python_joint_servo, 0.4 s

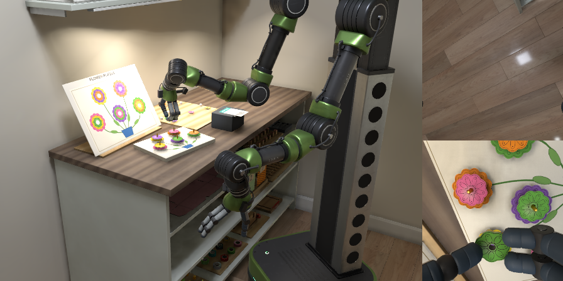R joints 1 15 101 -43 -99 -117, 558 -311 908, 1 -6 -100, -23 97 -6, 16, tips 0 -17 129, 12 16 130, -12 17 130. L joints 16 18 73 2 -114 -15, 566 326 765, 32 -11 -94, -95 -7 -31, 126, tips 0 75 145, 12 -74 147, -12 -74 147. Torso joints 628. Base. Camera 1011 1373 1538, -33 -86 -39, -94 35 1
right.servo_j([0.016, 0.254, 1.756, -0.747, -1.729, -2.048])
right.gripper.move(0.016)
right.move_thumb(0.000, -0.017, 0.129)
right.move_index(0.012, 0.016, 0.130)
right.move_middle(-0.012, 0.017, 0.130)
left.servo_j([0.275, 0.321, 1.280, 0.031, -1.993, -0.257])
left.gripper.move(0.126)
left.move_thumb(0.000, 0.075, 0.145)
left.move_index(0.012, -0.074, 0.147)
left.move_middle(-0.012, -0.074, 0.147)
torso.move(0.628)
base.move(0.000, 0.000, 0.000)

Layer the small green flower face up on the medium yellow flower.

right.servo_j([-0.148, 0.415, 1.468, -0.784, -1.742, -1.838])
right.gripper.move(0.002)
right.move_thumb(0.000, -0.013, 0.127)
right.move_index(0.012, 0.014, 0.129)
right.move_middle(-0.012, 0.014, 0.129)
left.servo_j([0.276, 0.319, 1.282, 0.032, -1.994, -0.258])
